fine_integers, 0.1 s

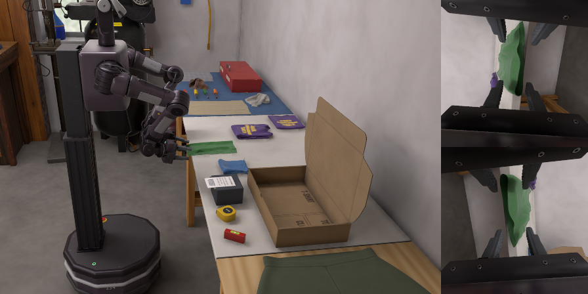R 408 -43 2, 95 20 -26, 26 0 97, 42. L 405 47 2, 96 -15 -25, -26 -1 -97, 41. Base. Camera 273 -1819 902, 15 89 -43, 99 -15 4
40840,-4285,222,13182,15441,12394,4249,40503,4680,214,-13460,15009,-12078,4115,0,0,0

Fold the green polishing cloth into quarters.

40932,-4235,159,13180,15448,12391,4249,40695,4692,188,-13458,15011,-12074,4115,7,-7,0
